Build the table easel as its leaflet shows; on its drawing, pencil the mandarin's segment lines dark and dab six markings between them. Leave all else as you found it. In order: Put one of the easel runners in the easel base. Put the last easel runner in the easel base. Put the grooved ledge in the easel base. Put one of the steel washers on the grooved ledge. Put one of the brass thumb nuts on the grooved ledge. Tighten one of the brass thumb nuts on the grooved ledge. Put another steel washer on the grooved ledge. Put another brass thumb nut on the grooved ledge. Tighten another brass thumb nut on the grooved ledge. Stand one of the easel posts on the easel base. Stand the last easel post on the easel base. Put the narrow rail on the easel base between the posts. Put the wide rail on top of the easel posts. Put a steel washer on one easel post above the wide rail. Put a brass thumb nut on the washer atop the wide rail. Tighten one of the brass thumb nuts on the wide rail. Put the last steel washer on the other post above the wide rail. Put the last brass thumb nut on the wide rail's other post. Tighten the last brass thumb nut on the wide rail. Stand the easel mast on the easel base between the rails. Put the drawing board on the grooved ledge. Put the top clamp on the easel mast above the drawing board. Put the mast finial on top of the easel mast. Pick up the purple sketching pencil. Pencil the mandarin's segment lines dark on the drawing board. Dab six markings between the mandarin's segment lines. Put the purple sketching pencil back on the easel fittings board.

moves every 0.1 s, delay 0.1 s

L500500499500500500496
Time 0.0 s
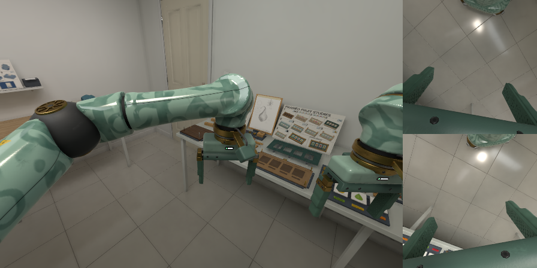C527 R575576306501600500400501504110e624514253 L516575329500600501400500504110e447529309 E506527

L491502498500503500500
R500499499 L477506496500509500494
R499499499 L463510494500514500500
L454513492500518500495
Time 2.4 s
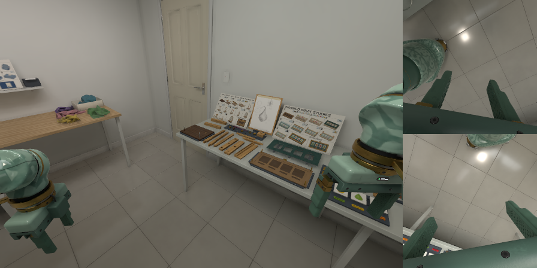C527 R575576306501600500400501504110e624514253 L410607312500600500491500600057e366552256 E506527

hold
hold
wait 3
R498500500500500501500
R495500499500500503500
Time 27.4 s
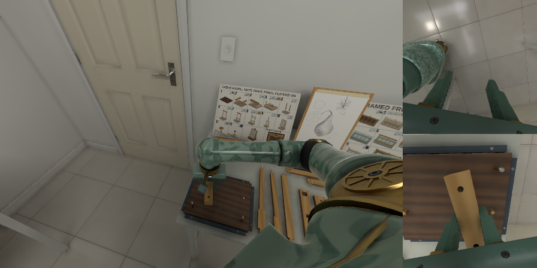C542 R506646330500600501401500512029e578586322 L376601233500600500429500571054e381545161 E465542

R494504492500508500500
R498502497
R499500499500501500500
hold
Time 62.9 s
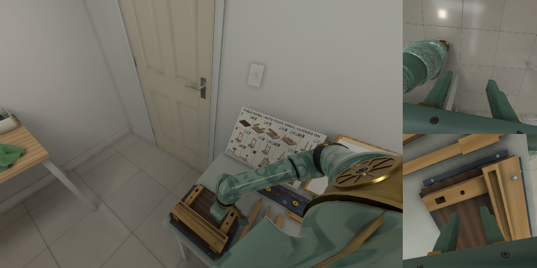C542 R523670317499600499431499427033e587584318 L372602239500600500429500571054e378550166 E465542

R543503536500513499500
R542504536500513500500
R542504536501512500500
R543504536501512500497
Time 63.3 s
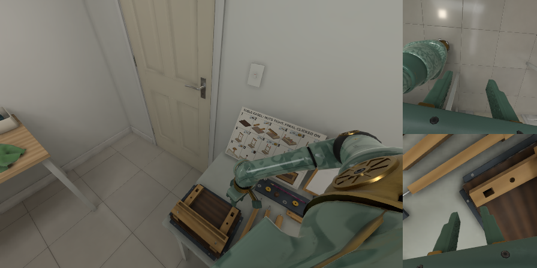C542 R541672332499600499419499442033e597574318 L372602239500600500429500571054e378550166 E465542

R543503536500513500500
R542503536500513500500
R542504536500512499500
R542504536500512499500
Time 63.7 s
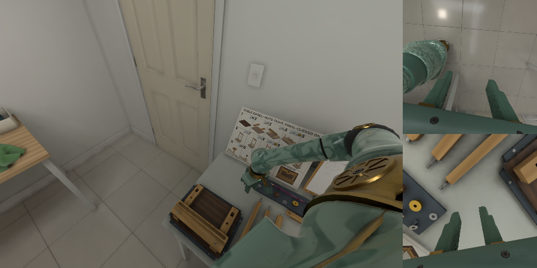C542 R559674348499600500409499458030e601568317 L372601239500600500429500571054e378550166 E465542

R542503536501512500500
R542505535501512500497
R542508535501513499500
R535512530500511500500
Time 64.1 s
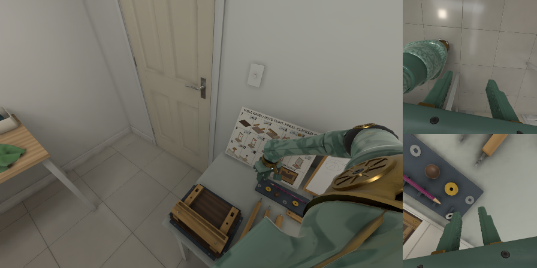C542 R577676363499600500403499475027e601569317 L372601239500600500429500571054e378550166 E465542

R522516518500507500500
R509516507
R502510502
R500504500
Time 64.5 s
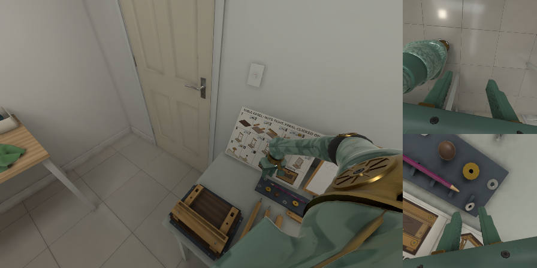C542 R585682370499600500401499483027e595576318 L372601239500600500429500571054e378550166 E465542

hold
hold
hold
R499500500500493500500
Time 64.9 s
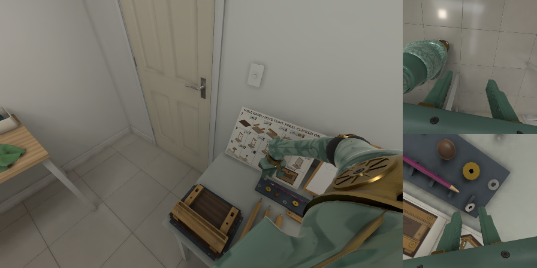C542 R585683370500600500401500483027e594577318 L372601239500600500429500571054e378550166 E465542

R498501500500486500500
R498501500500482500500
R498501500500482500500
R498501500500482500500
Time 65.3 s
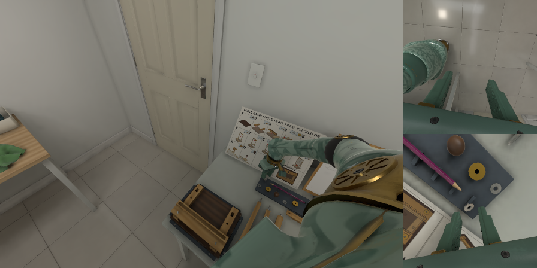C542 R584683370500600500407500464027e594578318 L372601239500600500429500571054e378550166 E465542

R498501500500482500500
R499501500500482500500
R499501500500482500500
R499501500500482500500
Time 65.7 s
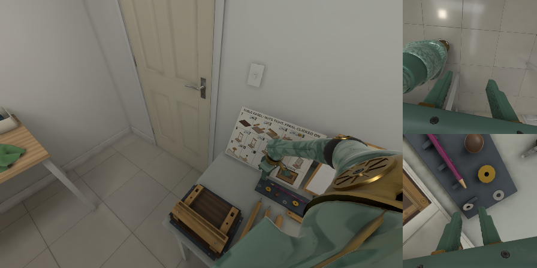C542 R583684370500600500420500441027e593579318 L372602239500600500429500571054e378550166 E465542

R498501500500483500500
R498501500500483500500e498498502
R499500500500485500500
R500500500500490500500
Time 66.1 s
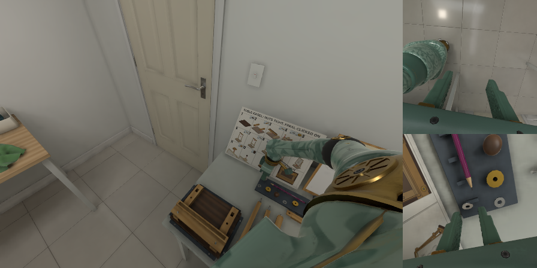C542 R583684370500600500437500422027e592579318 L372601239500600500429500571054e378550166 E465542

R500500500
R500500500500499500500
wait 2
R500501500
R500503500
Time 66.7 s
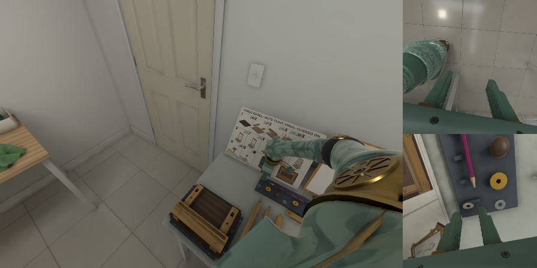C542 R583684370500600500443500418027e592579318 L372602239500600500429500571054e378550166 E465542

R499505500
R499505499
R501505500
R501505500
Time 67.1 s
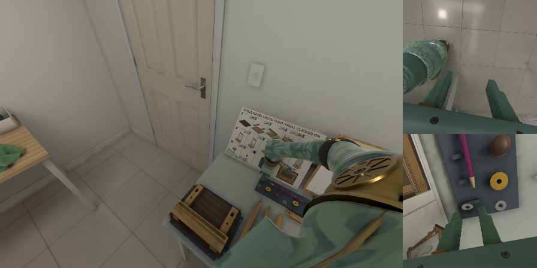C542 R582686370500600500443500418027e591581318 L372602239500600500429500571054e378550166 E465542

R500506500
R500506500
R500505500
R500505499
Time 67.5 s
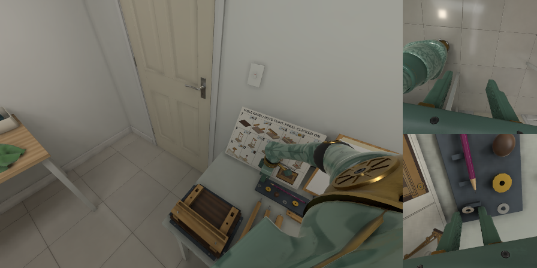C542 R583689370500600500443500418027e588583318 L372602239500600500429500571054e378550166 E465542

R500504499
R500500500
hold
hold
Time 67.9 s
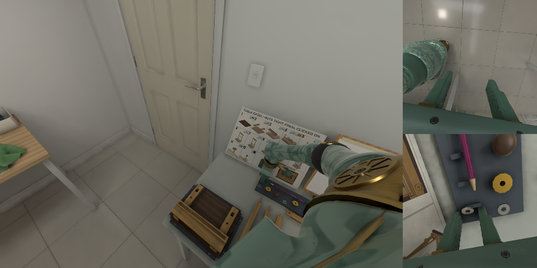C542 R582689371500600500443500418027e588584318 L372602239500600500429500571054e379550167 E465542

hold
hold
hold
R501500499500499500497
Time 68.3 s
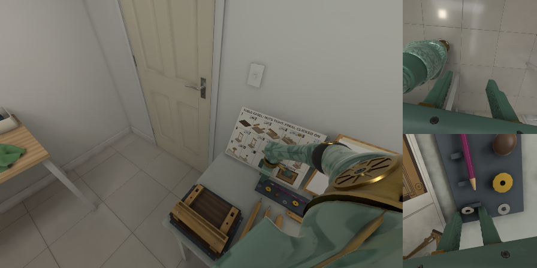C542 R582689370500600500443500418027e588584318 L372602239500600500429500571054e378550166 E465542

hold
R500500499500500500497
hold
R500500500500500500497
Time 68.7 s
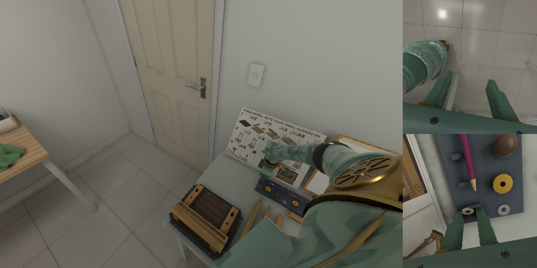C542 R582689370500600500443500418021e588584318 L372602239500600500429500571054e378550166 E465542

hold
R500500500500500500497
hold
R500500500500500500497
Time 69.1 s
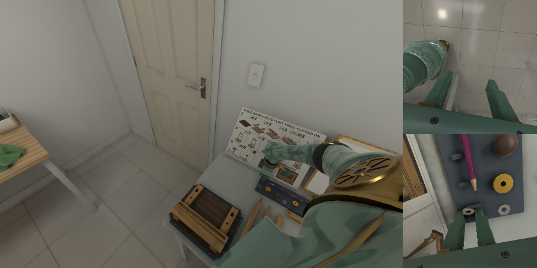C542 R582689370500600500443500418017e588584318 L372602239500600500429500571054e378550166 E465542

hold
R500500500500500500497
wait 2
R499492499
R498487497
R495489490
R491496484
R489499480
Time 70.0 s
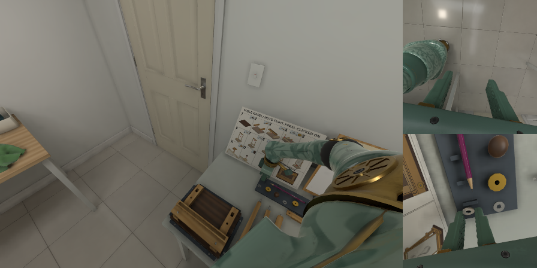C542 R581686368500600500443500418017e592579318 L372602239500600500429500571054e378550166 E465542

R488500480
R490501482
R492503485
R495506492
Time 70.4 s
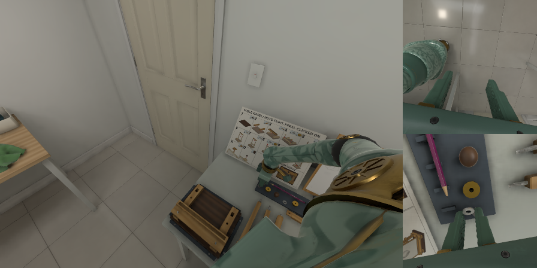C542 R577686360500600500443500418017e597576316 L372602239500600500429500571054e378550166 E465542

R498508497
R500506499
R500503500500500500510
hold
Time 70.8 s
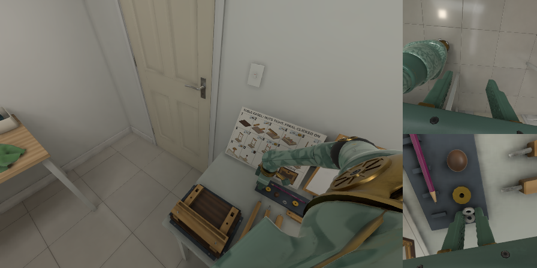C542 R575689358500600500443500418017e596578316 L372602239500600500429500571054e378550166 E465542

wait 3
R500499500
R500498500
hold
hold
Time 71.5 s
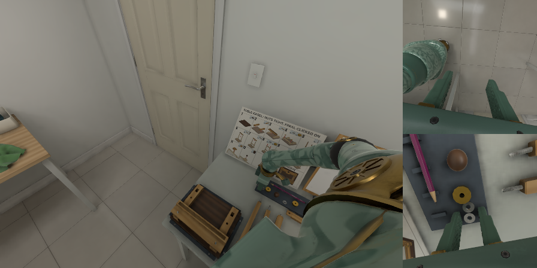C542 R575689358500600500443500418027e596578316 L372602239500600500429500571054e378550166 E465542

hold
R501500499
R503500497
R504500496
R505500496
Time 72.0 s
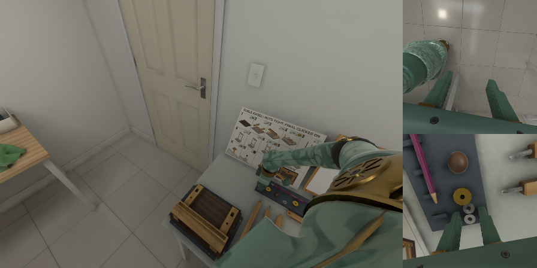C542 R576688358500600500443500418027e596578316 L372602239500600500429500571054e378550166 E465542

R504501497
R503502497
R502503498
R501504499
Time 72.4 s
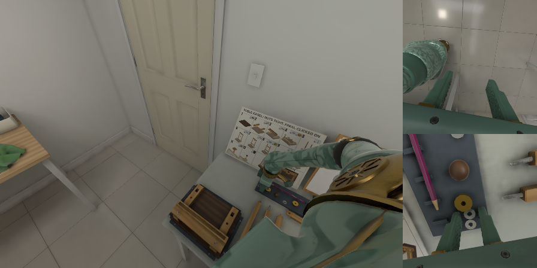C542 R578689356500600500443500418027e597577315 L372602239500600500429500571054e378550166 E465542

R500504499
R500500500
hold
hold
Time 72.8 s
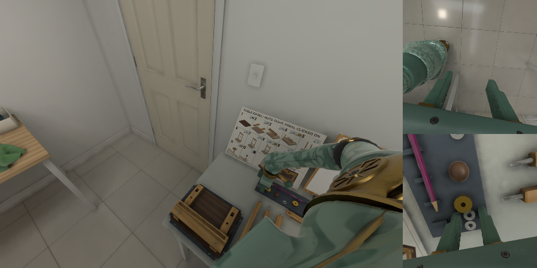C542 R578689356500600500443500418027e597578315 L372602239500600500429500571054e378550166 E465542

hold
hold
hold
R500500500500500500497
hold
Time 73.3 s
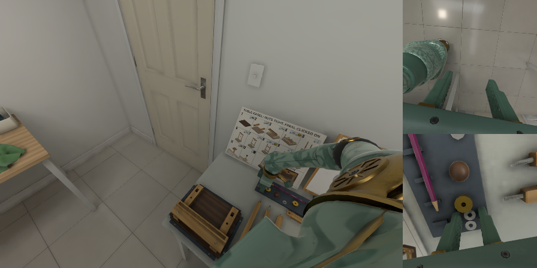C542 R578689356500600500443500418027e597578315 L372601239500600500429500571054e378550166 E465542

hold
R500500499500500500497
hold
R501500500500500500497
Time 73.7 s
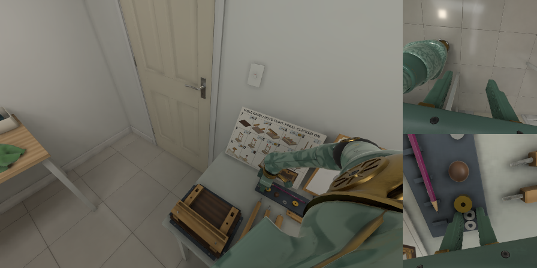C542 R578689356500600500443500418021e597578315 L372602239500600500429500571054e378550166 E465542

hold
R500500500500500500497
hold
R500500500500500500497
hold
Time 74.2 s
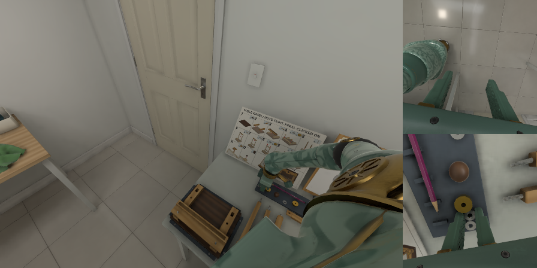C542 R578689356500600500443500418017e597578315 L372602239500600500429500571054e378550166 E465542

hold
R497485499500499500500
R492471497500497500500
R476471491500490500500
R459480485500482500500
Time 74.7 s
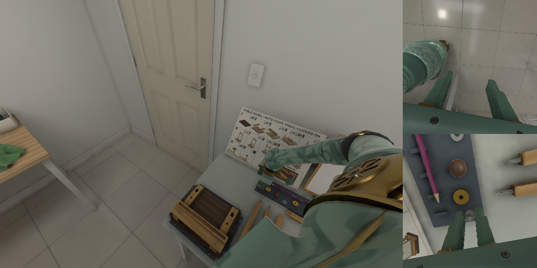C542 R576682355500600500446500416017e600573315 L372601239500600500429500571054e378550166 E465542

R450488482500478500500
R448492482500477500500
R447494482500477500500
R447495481499478500500
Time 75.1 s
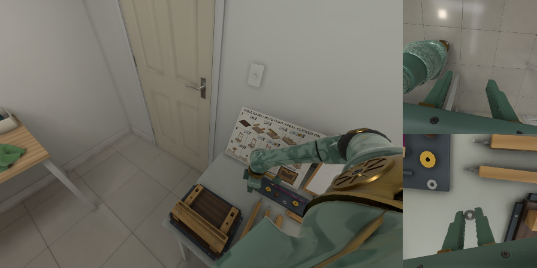C542 R555677348500600501475501403017e599572317 L372602239500600500429500571054e378550166 E465542

R448495481499478500500
R448495481500478500500
R448496481500478500500
R448495481500478501500
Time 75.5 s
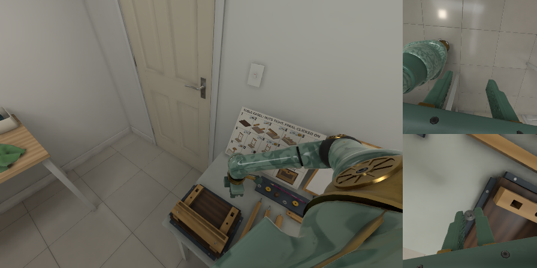C542 R532675340500600500508500400017e591579319 L372602239500600500429500571054e378550166 E465542

R447495482500478501500
R448495482500478500500
R448495481500478500500
R448495481499478500500
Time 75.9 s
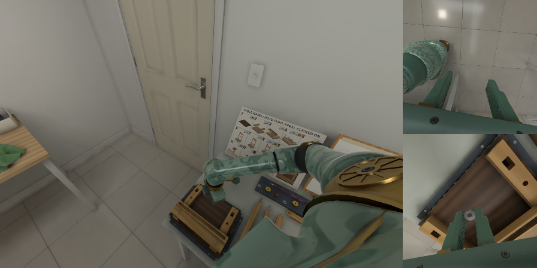C542 R510673332500600501539501408017e578587321 L372602239500600500429500571054e378550166 E465542

R448495481499478500500
R448495481500478500500
R448495481500478500500
R450497482500479500500
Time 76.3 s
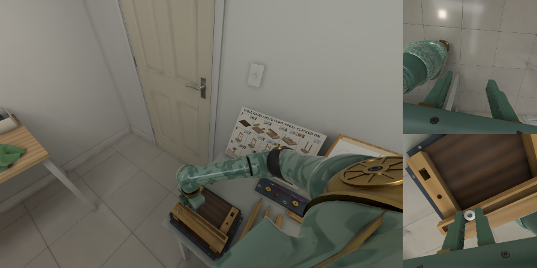C542 R488671324500600500567500426017e560593322 L372602239500600500429500571054e378550166 E465542

R463501487500484501500
R478505492500490501500
R490504497
R496501498500498500500
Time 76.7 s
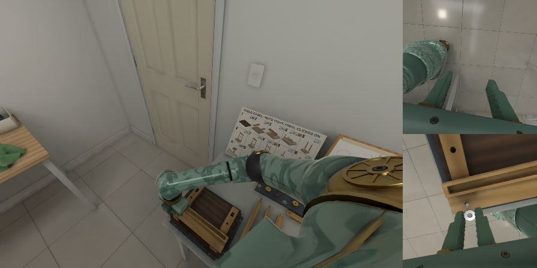C542 R474672319500600500581500441017e545596321 L372602239500600500429500571054e379550166 E465542

hold
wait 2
R501500500
hold
hold
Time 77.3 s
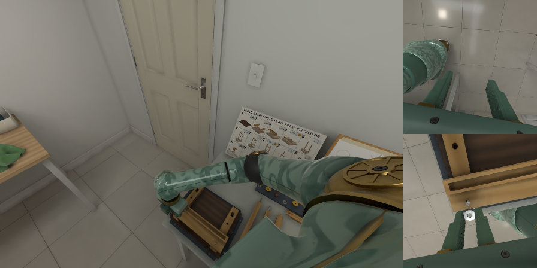C542 R473672319500600500582500442017e543596320 L372602239500600500429500571054e378550166 E465542

R503503504
R506505508
R506504507
R503502504
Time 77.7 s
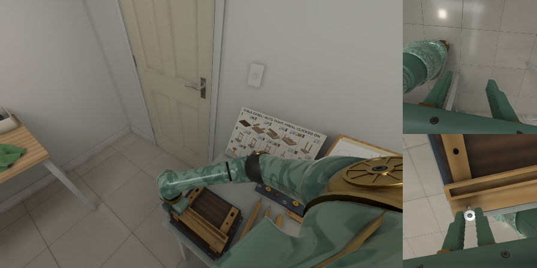C542 R475673321500600500582500442017e544596320 L372602239500600500429500571054e379550166 E465542

hold
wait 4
R500500500
R500502500
R501504500
